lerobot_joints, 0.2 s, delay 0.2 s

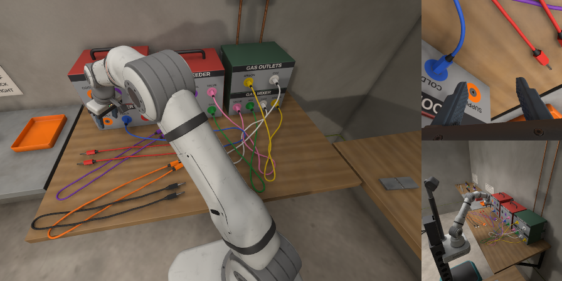R joints -30 39 75 9 47 -24, 663 375 128, 23 27 -94, -75 66 0, 58. Torso joints 442. Base. Head -15 47. Camera 1 130 624, 66 -17 -73, -25 -97 0
{"j1.pos": -29.8, "j2.pos": 38.9, "j3.pos": 74.6, "j4.pos": 9.1, "j5.pos": 47.3, "j6.pos": -23.8, "grip.pos": 52, "t1.pos": 442.2, "forward.pos": 0.0, "left.pos": 0.0, "turn_left.pos": 0.0, "pan.pos": -14.6, "tilt.pos": 46.7}

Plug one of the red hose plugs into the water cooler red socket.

{"j1.pos": -31.0, "j2.pos": 40.3, "j3.pos": 68.3, "j4.pos": 12.9, "j5.pos": 60.2, "j6.pos": -48.7, "grip.pos": 52, "t1.pos": 442.2, "forward.pos": 0.2, "left.pos": 0.0, "turn_left.pos": 0.0, "pan.pos": -14.6, "tilt.pos": 46.7}
